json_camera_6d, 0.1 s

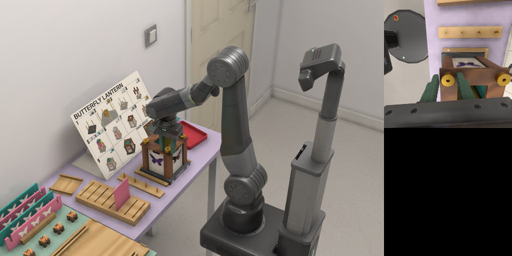R -93 80 1949, -1 81 59, -89 -28 37, 34. Base. Camera 1378, 1 -81 -59
{"arm": {"position": [-0.093, 0.080, 1.949], "rotation": [-0.459, 0.521, -0.720, -0.889, -0.277, 0.366], "gripper": 0.034}, "base": [0.000, 0.000, 0.000]}

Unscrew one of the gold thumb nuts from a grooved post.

{"arm": {"position": [-0.094, 0.080, 1.949], "rotation": [-0.832, 0.322, -0.452, -0.555, -0.495, 0.669], "gripper": 0.034}, "base": [0.000, 0.000, 0.000]}
